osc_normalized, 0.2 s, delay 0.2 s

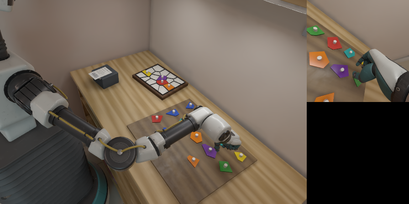R 461 -713 75, 0 0 -100, 93 -36 0, 10, tips 15 29 124, 16 65 125, 7 43 74, -10 40 66, -21 39 59. Base. Camera -116 -778 772, 59 44 -68, 63 -78 4

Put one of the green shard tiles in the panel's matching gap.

[-0.028, -0.058, -0.070, 0.005, -0.002, -0.025, 0.78, 0.000, 0.000, 0.000, 0.000, 0.000, 0.000, 0.000, 0.000, 0.000, 0.000, 0.000, 0.000, 0.000, 0.000, 0.000, 0.000, 0.000, 0.000]
